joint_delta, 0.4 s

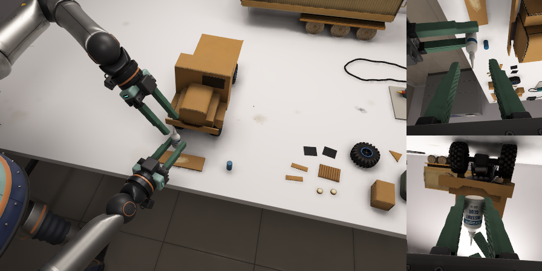R joints 59 -15 -91 54 -158 -5 -141, 445 341 104, 25 96 -14, -97 25 1, 26. L joints 47 91 -43 129 75 -62 35, 432 347 182, 57 -9 -82, 14 99 -1, 43. Torso joints 281. Camera 648 -109 779, -16 58 -80, 97 24 -2

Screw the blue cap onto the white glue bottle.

R500500501501500501500494 L646221520333399109681500
